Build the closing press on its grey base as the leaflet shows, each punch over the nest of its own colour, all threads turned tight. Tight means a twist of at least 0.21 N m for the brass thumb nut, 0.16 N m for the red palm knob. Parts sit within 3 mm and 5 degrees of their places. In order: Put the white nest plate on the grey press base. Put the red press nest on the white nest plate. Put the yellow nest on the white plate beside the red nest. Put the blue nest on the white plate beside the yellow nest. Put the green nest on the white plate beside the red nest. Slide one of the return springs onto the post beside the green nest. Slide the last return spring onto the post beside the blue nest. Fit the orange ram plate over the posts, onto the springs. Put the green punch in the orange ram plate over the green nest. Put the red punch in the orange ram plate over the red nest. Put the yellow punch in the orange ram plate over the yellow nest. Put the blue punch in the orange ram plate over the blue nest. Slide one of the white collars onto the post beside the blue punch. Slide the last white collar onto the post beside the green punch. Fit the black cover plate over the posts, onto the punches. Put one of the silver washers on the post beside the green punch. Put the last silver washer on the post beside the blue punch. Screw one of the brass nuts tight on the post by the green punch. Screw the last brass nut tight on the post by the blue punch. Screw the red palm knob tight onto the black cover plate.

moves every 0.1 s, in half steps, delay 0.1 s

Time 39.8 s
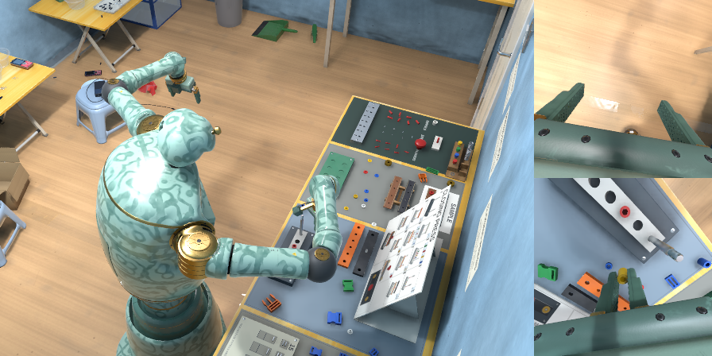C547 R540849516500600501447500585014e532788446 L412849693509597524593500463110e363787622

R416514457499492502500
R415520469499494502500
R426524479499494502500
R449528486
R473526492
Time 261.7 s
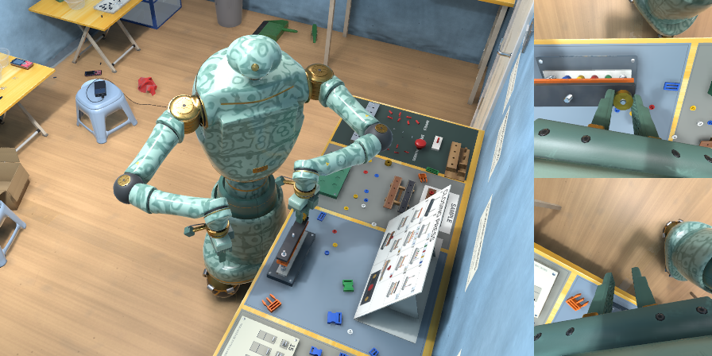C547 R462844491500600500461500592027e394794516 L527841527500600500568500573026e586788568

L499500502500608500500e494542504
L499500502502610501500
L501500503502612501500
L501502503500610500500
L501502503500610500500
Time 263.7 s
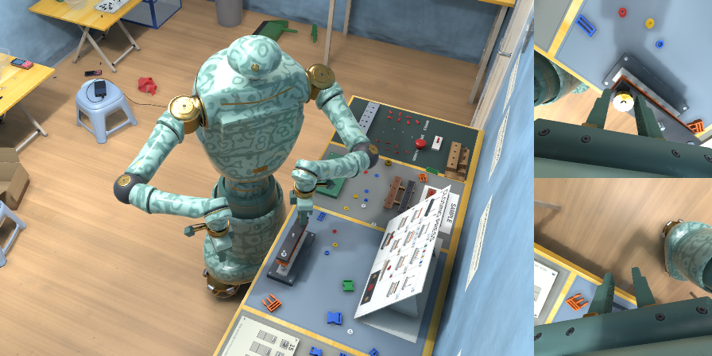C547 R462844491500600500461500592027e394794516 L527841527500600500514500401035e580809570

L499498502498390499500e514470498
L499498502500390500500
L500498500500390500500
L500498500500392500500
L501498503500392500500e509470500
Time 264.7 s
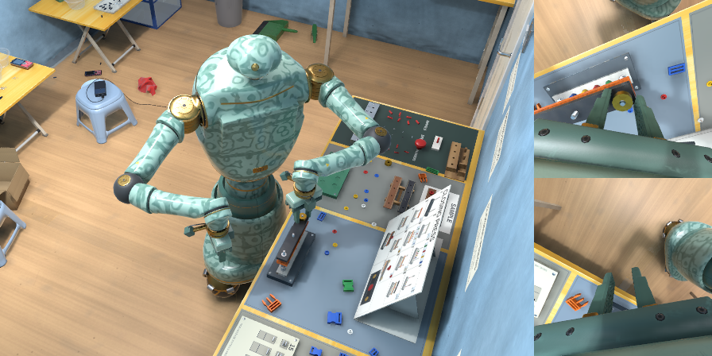C547 R462844491500600500461500592027e394794516 L527841527500600500578500562035e586789568

L499498502500392500500e502472496
L499498502500390500500
L500498500500390500500
L500498500500390500500
L499498502500390500500
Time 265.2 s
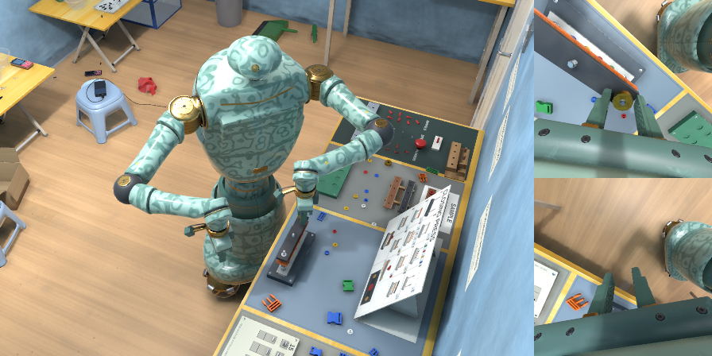C547 R462844491500600500461500592027e394794516 L527841527500600500496500600035e587780567

L499498502500390500500
L499498502500390500500
L499498502500390500500
L500498500500390500500
L500498500500390500500e493470501
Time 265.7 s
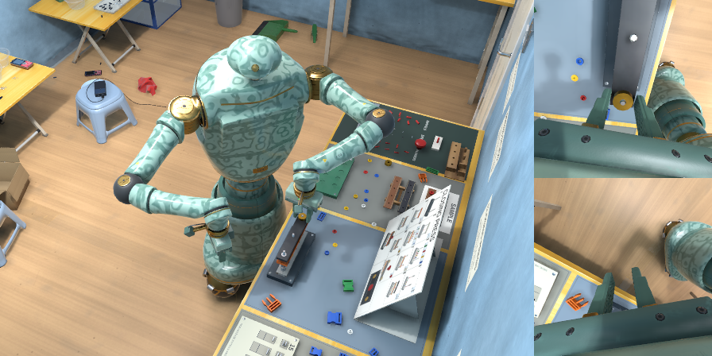C547 R462844491500600500461500592027e394794516 L527841527500600500407500538035e585770567

L499498502500388500500
L497498501498390499500
L498500499498390499500
L500498500499390502500
L499498502499396502500
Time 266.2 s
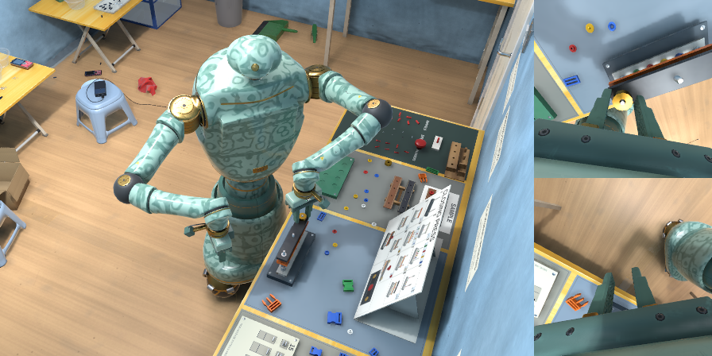C547 R462844491500600500461500592027e394794516 L526841527501600500421501439035e581760567

L501498503500436500500
hold
L500498500500498500500
hold
L499500502500502500465
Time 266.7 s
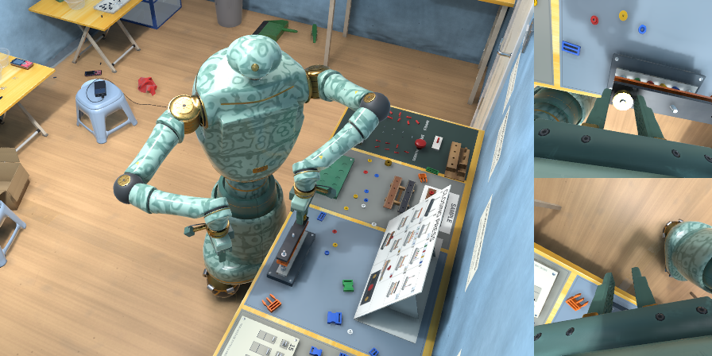C547 R462844491500600500461500592027e394794516 L527841527500600500460500408035e579755567

hold
hold
hold
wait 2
L500500500500544500500
L500500500500590500500
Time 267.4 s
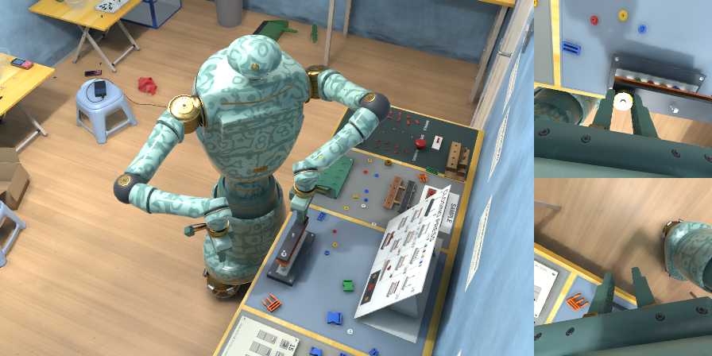C547 R462844491500600500461500592027e394794516 L527841527500600500456500410025e579755567

L500500500500608500500
L500500500500608500500
L500500500500610500500
L500500500500608500500
L500500500500608500500
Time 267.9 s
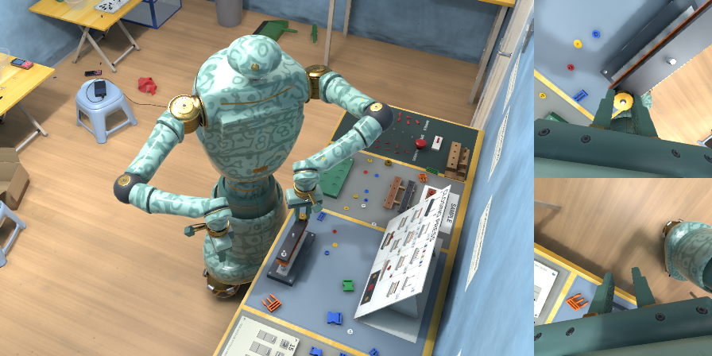C547 R462844491500600500461500592027e394794516 L527841527500600500400500490025e583765567

L500500500500608500500
L500500500500606500500
L500500500500606500500
L499500502500608500500
L499500502500610500500
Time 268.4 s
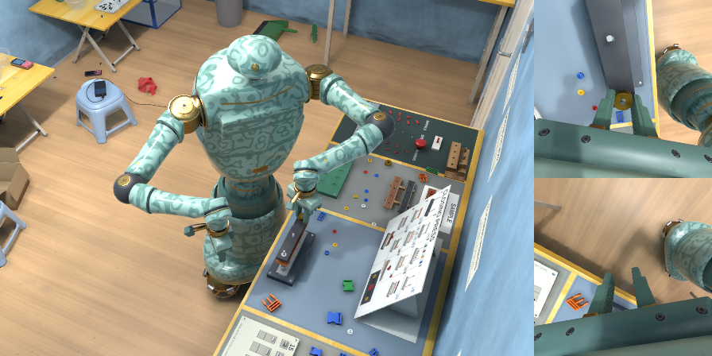C547 R462844491500600500461500592027e394794516 L527841527500600500440500580025e586774567

L499502502500608500500
L499502502500608500500e500542500
L499502502500608500500
L499502502500608500500
L499502502500608500500
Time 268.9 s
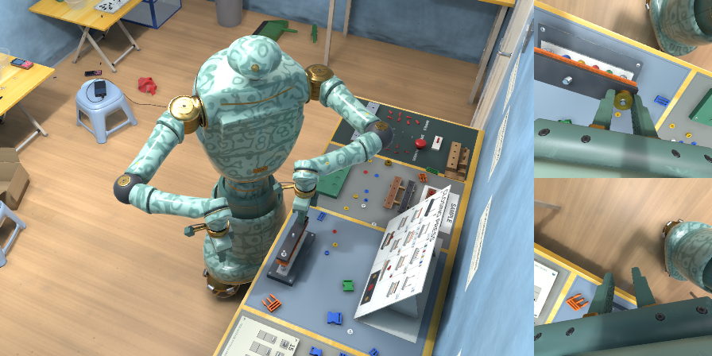C547 R462844491500600500461500592027e394794516 L527841527500600500528500596025e587784568

L499502502500608500500
L499502502500608500500
L499502502500610500500e492540503
L499502502500608500500
L501502503500602500500
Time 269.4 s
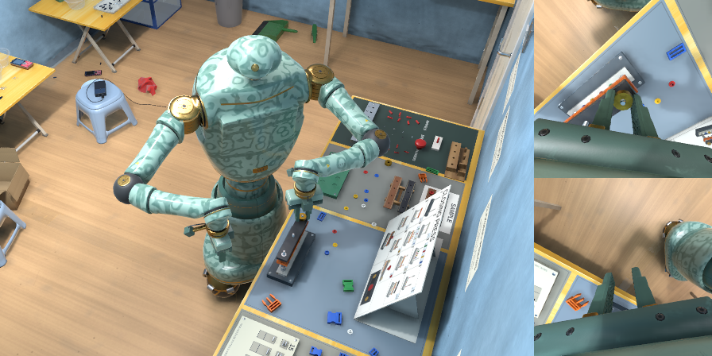C547 R462844491500600500461500592027e394794516 L526841527500600500599500515025e586794569

L501502503501564498500
L501502503501522498510
hold
hold
hold
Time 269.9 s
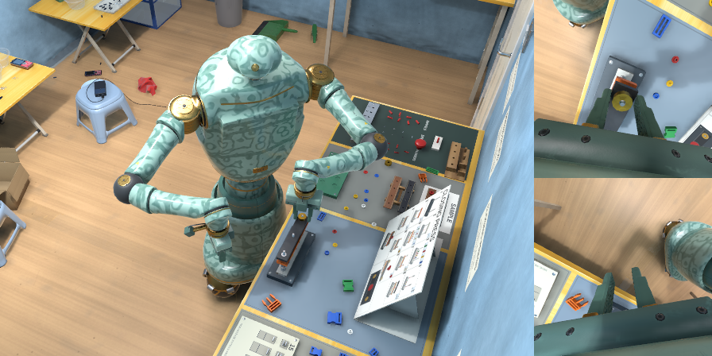C547 R462844491500600500461500592027e394794516 L527841527500600500597500477035e585798569

L499498502500492500500
L499498502500456500500e503492499
L499498502500416500500
L500498500500398500500
L500498500500396500500
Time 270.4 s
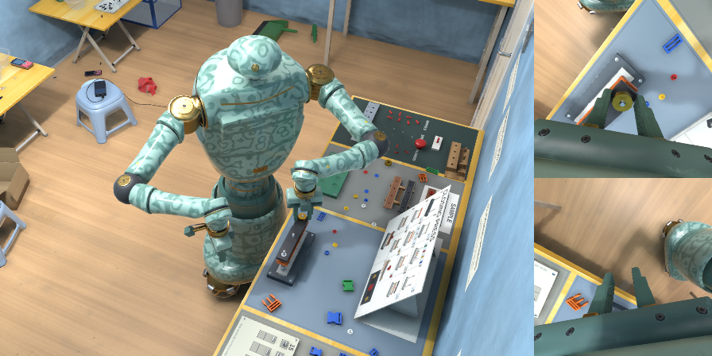C547 R462844491500600500461500592027e394794516 L527841527500600500598500519035e585795569

L499498502500394500500
L499500502500394500500e503472499
L500500500500396500500
L500498500500396500500
L499498502500396500500
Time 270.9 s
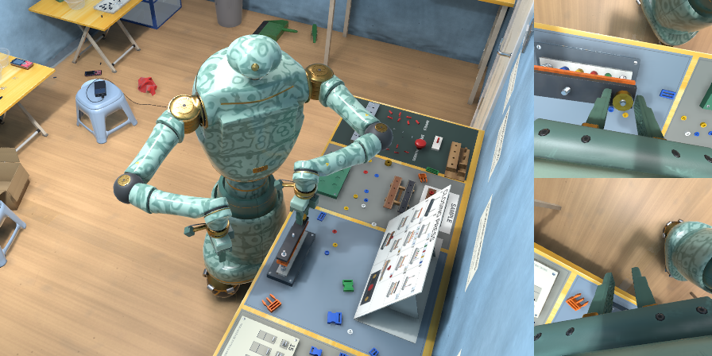C547 R462844491500600500461500592027e394794516 L527841527500600500537500593035e587786568

L499498502500402500500
L499498502500438500500
hold
hold
hold
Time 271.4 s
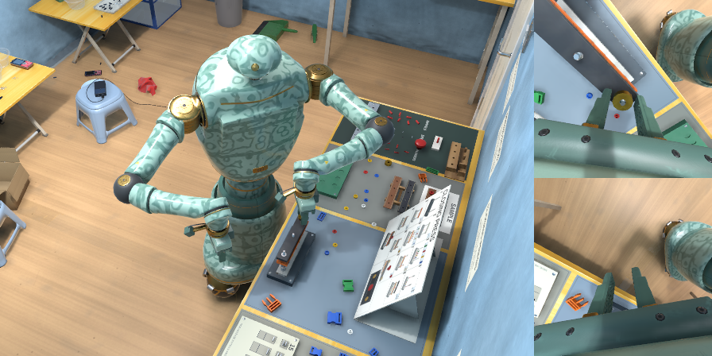C547 R462844491500600500461500592027e394794516 L527841527500600500481500598035e587780568

L500500500500500500465
hold
hold
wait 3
L499498502500532500500
L499500502500566500500
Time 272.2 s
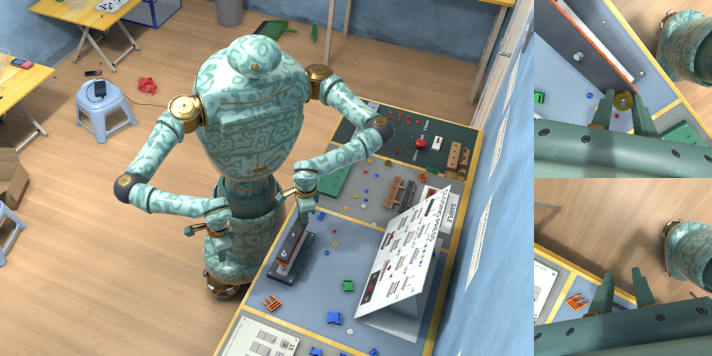C547 R462844491500600500461500592027e394794516 L527841527500600500481500598027e587780568

L499500502500576500500
L499500502500576500500
L499500502500576500500e499532502
L499500502500576500500
L499500502500568500500
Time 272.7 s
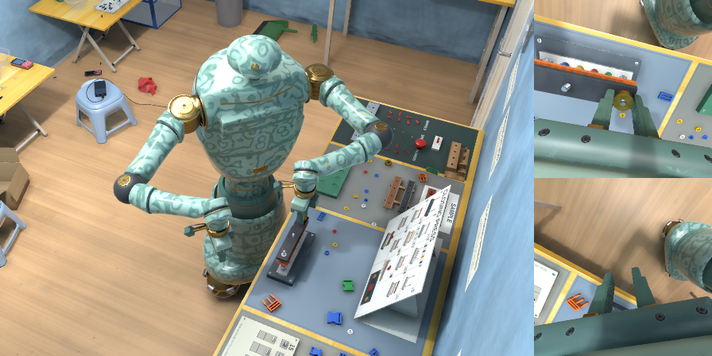C547 R462844491500600500461500592027e394794516 L527841527500600500546500589027e587786568

L499500502500558500500
L499500502500554500500
L499500502500554500500
L499500502500544500500
L499500502500534500500
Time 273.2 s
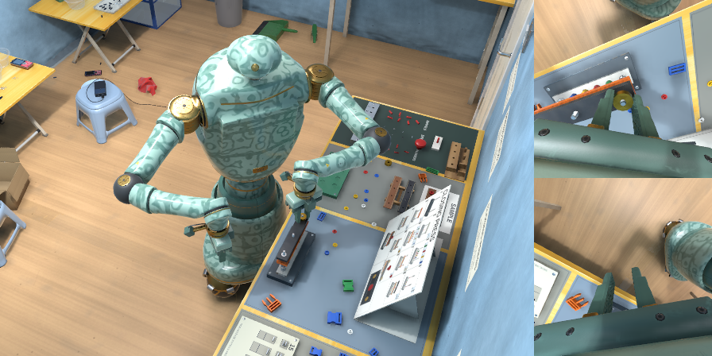C547 R462844491500600500461500592027e394794516 L527841527500600500587500549027e586791568

L499500502500532500500
L499500502500532500500
L501500503500530500500
L501500503500530500500
L501500503500530500500
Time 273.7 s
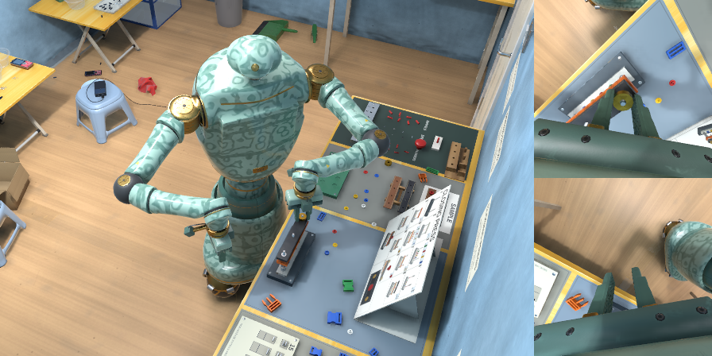C547 R462844491500600500461500592027e394794516 L526841527500600500598500520027e586794569

L499500502500530500500
L499500502500530500500
L501500503502530501500e497516501
L501500503502530501500
L501500503500530500500
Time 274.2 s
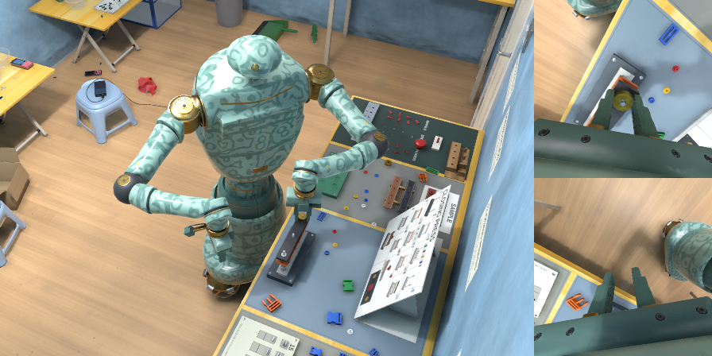C547 R462844491500600500461500592027e394794516 L526841527500600500600500491027e585797569

L501500503500532500500
L501500503500530500500
L501500503500522500500
L501500503500514500500
L501500503500512500500
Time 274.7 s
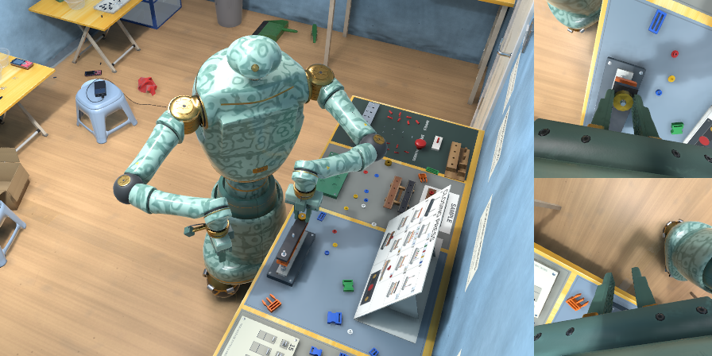C547 R462844491500600500461500592027e394794516 L526841527500600500594500466027e584799569

L501500503500512500500
L501500503500512500500
L501500503500510500500
L499498502500496500500
hold
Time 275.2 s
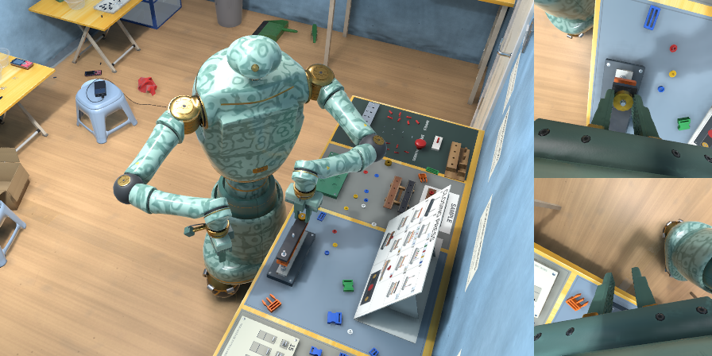C547 R462844491500600500461500592027e394794516 L526841527500600500590500457027e584800569

L499498502500496500500
hold
hold
L499498502500512500500
L499498502500524500500
L499498502500520500500
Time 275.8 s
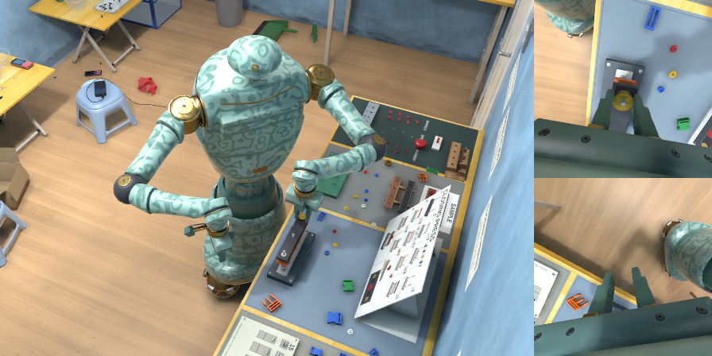C547 R462844491500600500461500592027e394794516 L526841527500600500591500458027e584800569

hold
hold
L500498500500502500510
L500498500500502500507
L499496502
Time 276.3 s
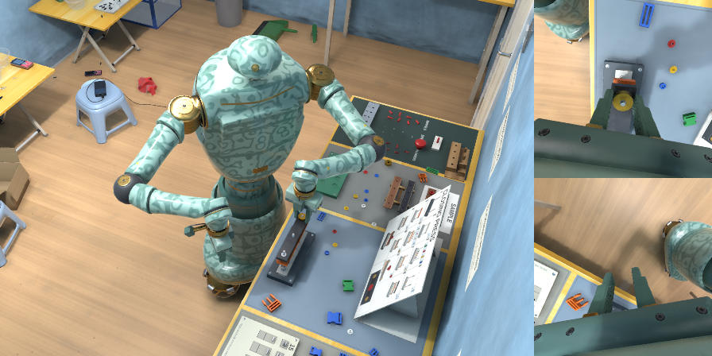C547 R462844491500600500461500592027e394794516 L526841527500600500586500449037e584800569

L501484503
L503470503500498500500
L509472510500488500500
L516482518500478500500
L524488524500470500500
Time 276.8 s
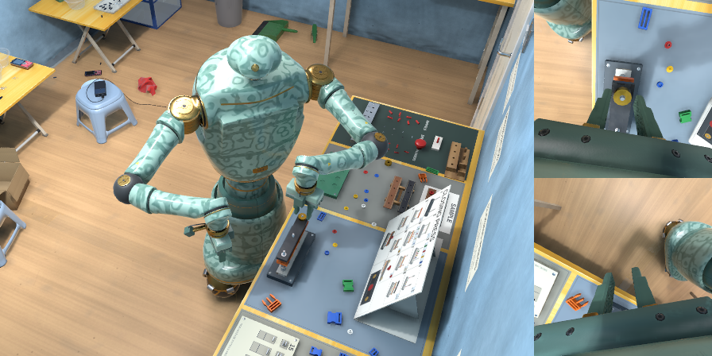C547 R462844491500600500461500592027e394794516 L527837528500600500587500450034e586796569

L528492530500466500500
L528494532500464500500
L528498532500462500500
L530500531500462500500
L530500531502462501500
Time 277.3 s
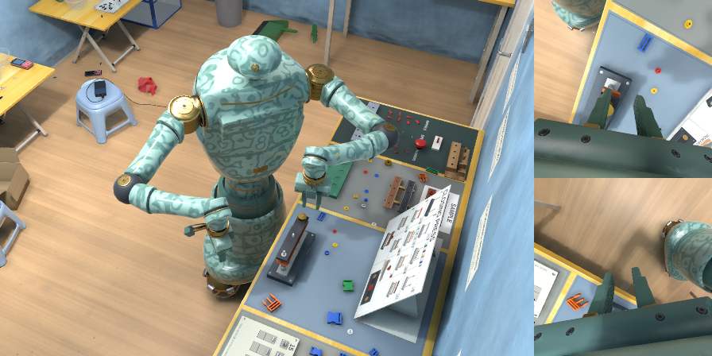C547 R462844491500600500461500592027e394794516 L535835536500600499599500483034e595791575

L528500532502462501500
L528500532500462500500e529494533
L530500531500462500500e529496534
L530502531503462499500
L528504530503464499500
